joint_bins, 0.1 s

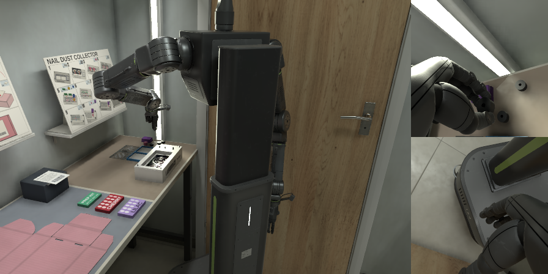R joints 2 22 -119 38 -31 -18 26, 0 -291 511, 29 -49 -82, -41 71 -57, 81, tips 13 -10 103, 18 89 104, 3 90 105, -11 90 102, -24 88 86. L joints 62 34 -96 91 29 -48 65, 544 90 871, 0 0 -100, -96 29 0, 13, tips 12 -25 104, 20 -50 106, 5 -50 105, -8 -35 47, -18 -35 43. Torso joints 829. Base. Camera -882 588 1400, 81 -46 -36, -48 -88 2

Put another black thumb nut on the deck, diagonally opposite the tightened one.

128 128 128 128 128 128 128 255 128 128 128 128 128 128 128 128 128 128 128 128 128 128 128 125 138 124 144 118 125 136 2 128 128 128 128 128 128 128 128 128 128 128 128 128 128 128 128 128 128 128
